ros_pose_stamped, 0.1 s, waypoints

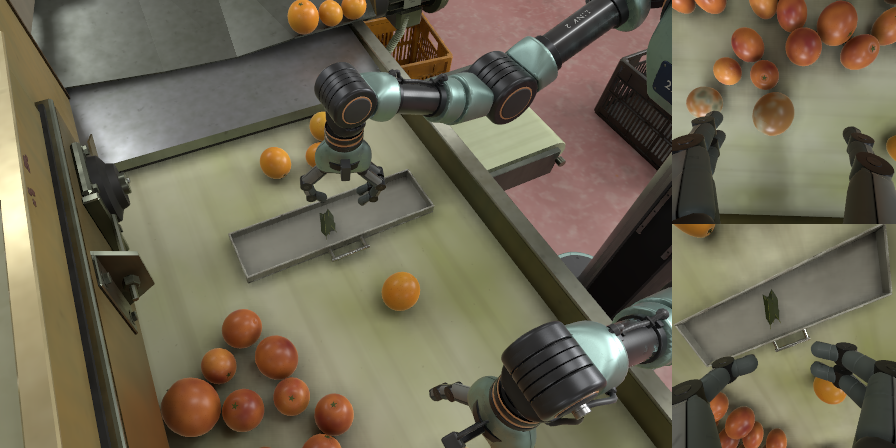R 669 -209 133, 1 0 -100, -94 35 -1, 53, tips 0 -35 132, 12 34 134, -12 35 134. L 702 238 156, 16 0 -99, 0 -100 0, 126, tips 0 75 145, 12 -74 147, -12 -74 147. Camera 923 312 874, -24 -52 -82, -91 42 0
right_pose: {position: {x: 0.6688, y: -0.2091, z: 0.1327}, orientation: {x: -0.571, y: 0.821, z: -0.003, w: 0.006}}
right_gripper: {position: 0.0525}
right_thumb: {thumb_x: 0.0000, thumb_y: -0.0350, thumb_z: 0.1324}
right_index: {index_x: 0.0115, index_y: 0.0345, index_z: 0.1338}
right_middle: {middle_x: -0.0115, middle_y: 0.0347, middle_z: 0.1339}
left_pose: {position: {x: 0.7018, y: 0.2378, z: 0.1561}, orientation: {x: 0.997, y: 0.000, z: 0.079, w: 0.000}}
left_gripper: {position: 0.1261}
left_thumb: {thumb_x: 0.0000, thumb_y: 0.0751, thumb_z: 0.1454}
left_index: {index_x: 0.0115, index_y: -0.0741, index_z: 0.1465}
left_middle: {middle_x: -0.0115, middle_y: -0.0741, middle_z: 0.1465}

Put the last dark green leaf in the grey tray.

finished: true
